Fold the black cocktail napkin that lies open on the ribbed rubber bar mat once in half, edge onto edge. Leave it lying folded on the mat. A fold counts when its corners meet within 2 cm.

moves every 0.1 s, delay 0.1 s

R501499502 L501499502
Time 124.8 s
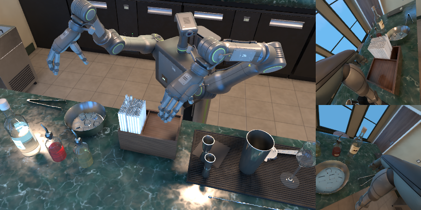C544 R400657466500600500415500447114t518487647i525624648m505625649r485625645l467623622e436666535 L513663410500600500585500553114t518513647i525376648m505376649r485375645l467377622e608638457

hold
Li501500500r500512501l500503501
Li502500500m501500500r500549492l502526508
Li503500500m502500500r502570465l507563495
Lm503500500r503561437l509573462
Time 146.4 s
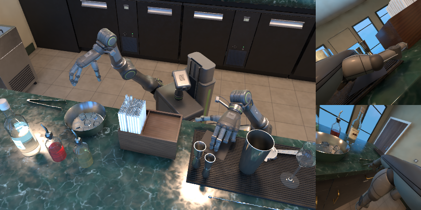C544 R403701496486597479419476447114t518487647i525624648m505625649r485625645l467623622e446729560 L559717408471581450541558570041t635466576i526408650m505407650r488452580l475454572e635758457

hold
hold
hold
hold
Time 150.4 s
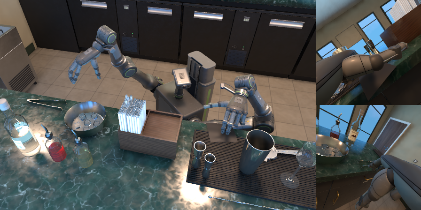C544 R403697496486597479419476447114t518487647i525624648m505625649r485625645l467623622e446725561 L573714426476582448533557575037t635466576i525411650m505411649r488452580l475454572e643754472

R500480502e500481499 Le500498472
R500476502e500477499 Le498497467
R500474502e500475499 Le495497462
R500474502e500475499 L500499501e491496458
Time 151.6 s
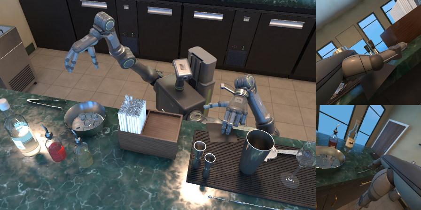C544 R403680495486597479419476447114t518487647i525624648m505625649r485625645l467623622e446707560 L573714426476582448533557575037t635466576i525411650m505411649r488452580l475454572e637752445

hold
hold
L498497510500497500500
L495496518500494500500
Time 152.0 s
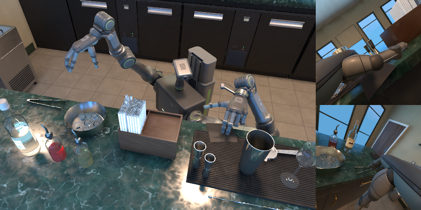C544 R403679496486597479419476447114t518487647i525624648m505625649r485625645l467623622e446707560 L573714426476582448533557575037t635466576i525411650m505411649r488452580l475454572e637752445

L493498527499490500500
L491502531499489500500
L492507526499491500500
L493510518500494500500
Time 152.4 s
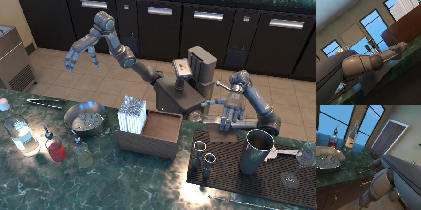C544 R403679496486597479419476447114t518487647i525624648m505625649r485625645l467623622e446707560 L572714433481582446527557578037t635466576i525411650m505411649r488452580l475454572e645746463

L496512510
L499512506
L501508504500502501500
L503504504500505500500
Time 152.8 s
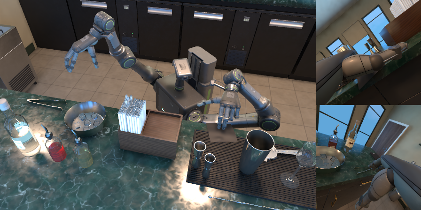C544 R403679495486597479419476447114t518487647i525624648m505625649r485625645l467623622e446707560 L570718437484582445523557579037t635466576i525411650m505411649r488452580l475454572e647744470

L504501504500508500500
L506500505500510500500
L506499505500511500500
L506499505500511500500
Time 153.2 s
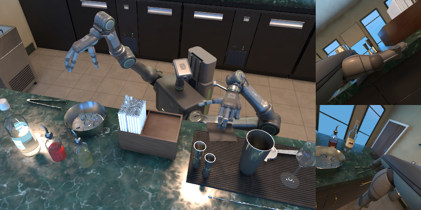C544 R403679496486597479419476447114t518487647i525624648m505625649r485625645l467623622e446707560 L571719437480582446528557577038t635466576i525411650m505410649r488452580l475454572e646748463

L506499505500510500500
L505499504500509500500
hold
hold
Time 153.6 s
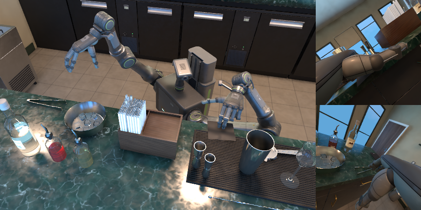C544 R403679495486597479419476447114t518487647i525624648m505625649r485625645l467623622e446707560 L572719439474582449536558573037t635466576i525411650m505410649r488452580l475454572e644753455

hold
hold
hold
R500497502e501498499 L500500502e496499493
R500494502e501494499 Le493497487
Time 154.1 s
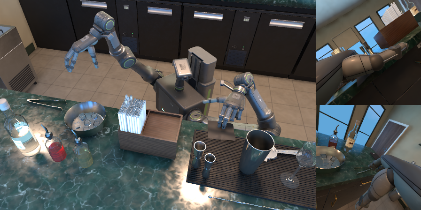C544 R403679496486597479419476447114t518487647i525624648m505625649r485625645l467623622e446707560 L573719439473582449538557572037t635466576i525411650m505410649r488452580l475454572e643753453

R501491502e501492499 L500499502e491496482
R501492502e500492499 Le491496483
hold
hold
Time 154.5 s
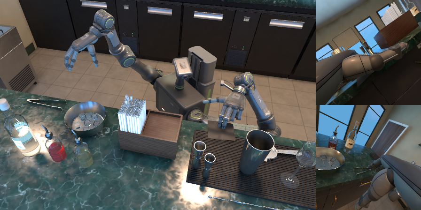C544 R403677496486597479419476447114t518487647i525624648m505625649r485625645l467623622e446705560 L573719439473582449538558572037t635466576i525411650m505410649r488452580l475454572e642753450

hold
hold
L500495502t485515528i503498500m503499500r500500499l500500499
L500492502t457526553
R500499502 L499490502499497500500t423527563
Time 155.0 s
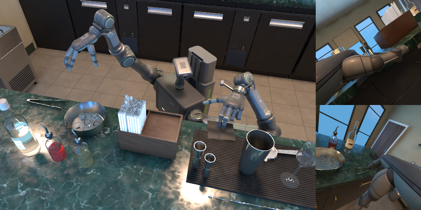C544 R403677495486597479419476447114t518487647i525624648m505625649r485625645l467623622e446705560 L572718439473582450538557572046t629474590i527410650m506410649r488452579l475454571e642752449

L497491502497495501500t396512546
L495493502494491502500t422503522
L494495502493489503500t456498505
L494497502492487503500t488497500l501499500
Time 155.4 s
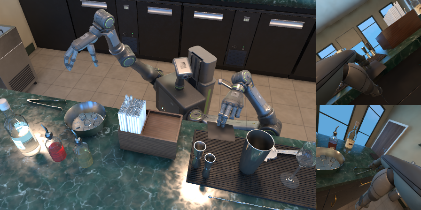C544 R403677496486597479419476447114t518487647i525624648m505625649r485625645l467623622e446705561 L572716439475580445534560573066t524493649i528409650m507409649r488452579l474454571e645750457

L494498502491486503500t497494500
L494500502492487503500t500491500
L495501502493489503500t500489500
L496503502495492502500t500497499i500502499m500502499
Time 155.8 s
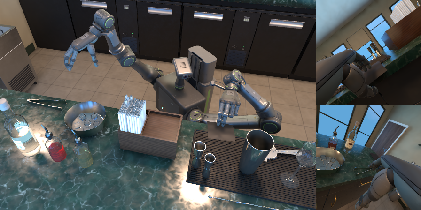C544 R403677496486597479419476447114t518487647i525624648m505625649r485625645l467623622e446704560 L570715438482574435521567571060t518486648i528409650m507409649r488452579l475453571e648746467

L497504502496494502500t500489499i499507499m500506498r500500497l500500498
Lt500498500i500500499m500499500r501500500l500500501
Lt500496500i500500501m500499500r501500500l500500501
Lt500501500i500496500m500496501r500500501
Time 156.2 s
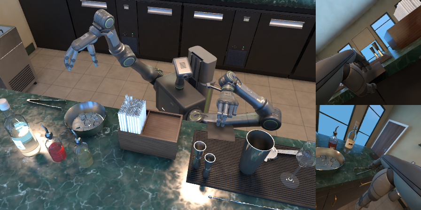C544 R403677496486597479419476447114t518487647i525624648m505625649r485625645l467623622e446704560 L569717438485571431515570570049t518479648i528412649m507412649r489452578l474454570e649744472

hold
Li500499500
hold
L500499501499500500500t500498500i500501500m500502500
L499500501497499501500t500495500i500504500m500505500
L497501501494499501500i500505500
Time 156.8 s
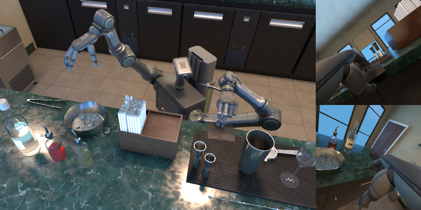C544 R403677496486597479419476447114t518487647i525624648m505625649r485625645l467623622e446705560 L569717438485571431515571569051t518478648i528410649m507410649r488452578l474453571e649744472

L498502501491499502500t500496500m500505500
L498502501490499502500t500497500i500505500m500505500
L500503500490498502500t500497500i500505500m500505500
L500503500490498502500t500497500i500505500m500505500
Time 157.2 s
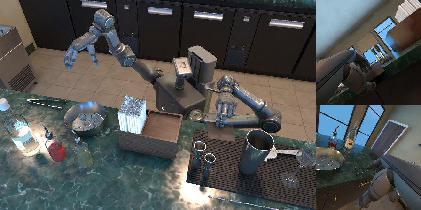C544 R403677496486597479419476447114t518487647i525624648m505625649r485625645l467623622e446705560 L568717438484564425513577563039t518473648i528416649m507417649r488452578l474453571e649746469

L500502500490498502500t500496500i500505500m500505500
L500501501490499502500i500505500m500505500
L500500502493499501500t500496500i500505500m500505500
L500498503t499496500i500505500m500505500
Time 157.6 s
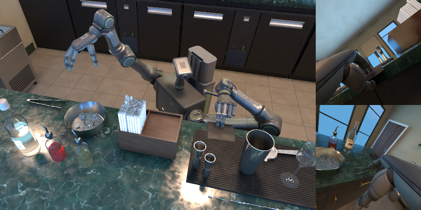C544 R403677496486597479419476447114t518487647i525624648m505625649r485625645l467623622e446705560 L568718437485555418510583554029t518469648i528422649m507423649r488452578l474453571e648749463

L501496503t499496500i500505500m500505500
L501495504t500496500i500505500m500505500
L501494504t500496500i500505500m500505500
L501494504t500496500i500505500m500505500
